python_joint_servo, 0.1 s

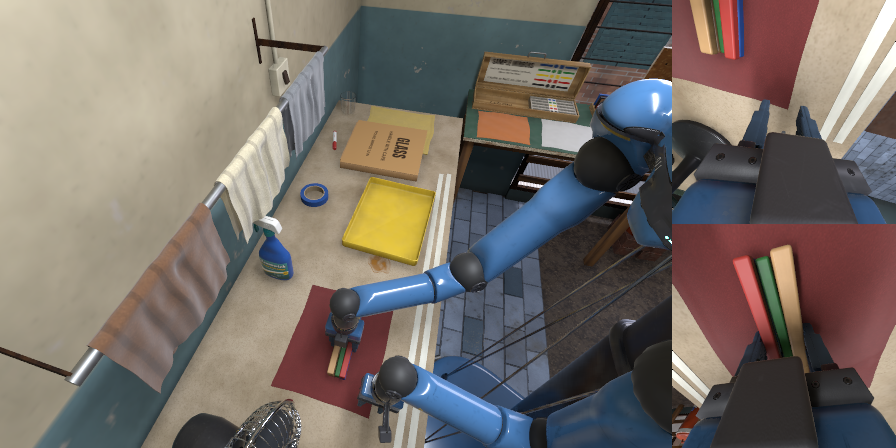R joints -29 29 64 0 -93 -60, 542 40 859, 0 0 -100, 100 -2 0, 53. L joints -5 -4 115 -1 -101 -87, 438 186 897, 17 0 -98, -98 3 -17, 40. Torso joints 736. Base. Camera 449 448 1845, 18 -64 -75, -97 -26 -1
right.servo_j([-0.504, 0.509, 1.118, 0.003, -1.626, -1.043])
right.gripper.move(0.053)
left.servo_j([-0.091, -0.072, 2.015, -0.015, -1.770, -1.511])
left.gripper.move(0.040)
torso.move(0.736)
base.move(0.000, 0.000, 0.000)

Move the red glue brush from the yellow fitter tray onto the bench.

right.servo_j([-0.504, 0.509, 1.119, 0.003, -1.629, -1.043])
right.gripper.move(0.050)
